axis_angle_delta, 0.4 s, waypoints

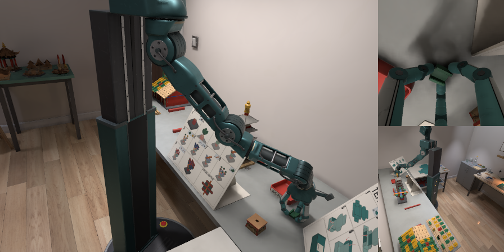R 578 173 16, 0 0 -100, -31 -95 0, 31, tips 0 -23 152, 21 12 153, -22 13 152. Base. Camera 590 -654 729, -47 76 -45, 83 55 5

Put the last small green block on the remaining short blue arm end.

position: 0.0 0.0 0.6; gripper: 1.7; thumb: 0.0 0.3 -0.1; index: -0.6 -0.3 -0.2; middle: 0.6 -0.3 -0.2
base: 0.0 0.0 0.0
